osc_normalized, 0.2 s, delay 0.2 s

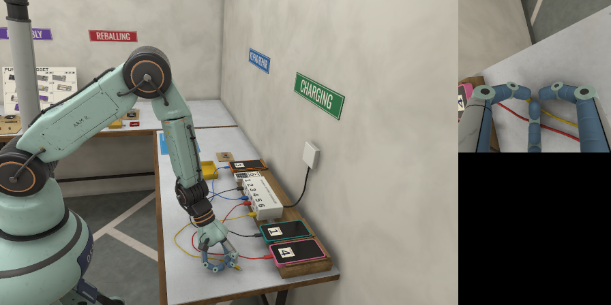R 466 -121 13, 36 -43 -82, -52 64 -57, 14, tips 0 -15 132, 13 8 132, -13 8 132. Base. Camera 298 -700 708, 22 86 -46, 97 -23 5

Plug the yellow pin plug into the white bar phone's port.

[0.030, 0.015, -0.020, -0.001, 0.001, 0.042, 0.80, 0.000, 0.000, 0.000, 0.000, 0.000, 0.000, 0.000, 0.000, 0.000, 0.000, 0.000, 0.000]
